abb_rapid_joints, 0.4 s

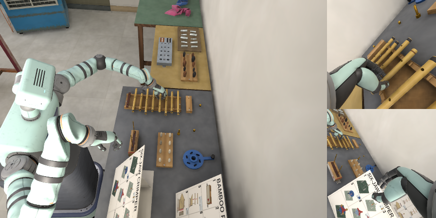R joints 125 82 -52 111 144 -120 89, 449 -192 382, 0 0 -100, 97 26 0, 22, tips 13 22 105, 18 56 105, 4 56 105. L joints 62 72 -43 90 80 -67 50, 650 346 28, 3 0 -100, -100 6 -4, 8, tips 13 -30 104, 18 -50 105, 4 -51 105. Torso joints 139. Base. Camera 594 -561 1063, 6 62 -78, 100 -3 5
T_ROB_R: MoveAbsJ [124.9,82.0,-52.3,110.5,143.6,-120.1,89.1], vmax, fine, tool0;
T_ROB_R: g_MoveTo 21.6;
T_ROB_R: Set_thumb [12.6,22.1,104.7];
T_ROB_R: Set_index [17.7,56.3,105.3];
T_ROB_R: Set_middle [3.6,56.3,105.4];
T_ROB_L: MoveAbsJ [62.3,71.9,-42.7,90.3,80.2,-66.8,49.8], vmax, fine, tool0;
T_ROB_L: g_MoveTo 8.0;
T_ROB_L: Set_thumb [13.0,-29.9,103.5];
T_ROB_L: Set_index [17.8,-50.1,104.6];
T_ROB_L: Set_middle [3.5,-50.8,104.6];
Set_torso [138.6];
Set_base [0.0,0.0,0.0];

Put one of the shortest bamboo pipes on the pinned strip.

T_ROB_R: MoveAbsJ [123.0,80.5,-52.0,110.0,140.7,-115.8,91.5], vmax, fine, tool0;
T_ROB_R: g_MoveTo 21.3;
T_ROB_R: Set_thumb [12.8,22.2,104.7];
T_ROB_R: Set_index [17.6,56.3,105.7];
T_ROB_R: Set_middle [3.5,56.3,105.4];
T_ROB_L: MoveAbsJ [67.7,74.4,-40.8,90.7,90.5,-73.5,51.8], vmax, fine, tool0;
T_ROB_L: g_MoveTo 0.0;
T_ROB_L: Set_thumb [15.6,-52.0,93.8];
T_ROB_L: Set_index [16.9,-35.1,98.2];
T_ROB_L: Set_middle [4.2,-41.8,100.4];
Set_base [-0.3,0.0,0.0];
